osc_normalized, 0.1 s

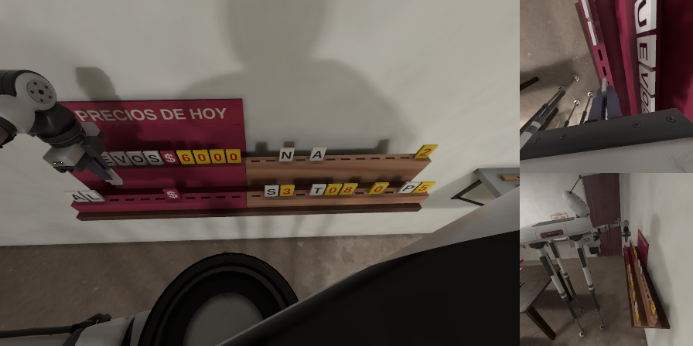R 677 216 1028, -1 -1 -100, 93 -37 0, 5. Base. Head -23 52. Camera 239 -29 1428, 56 -24 -79, -39 -92 0

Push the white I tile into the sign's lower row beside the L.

[0.021, 0.083, -0.084, 0.000, 0.000, 0.000, 1.00, 0.000, 0.000, 0.000, 0.000, 0.000]
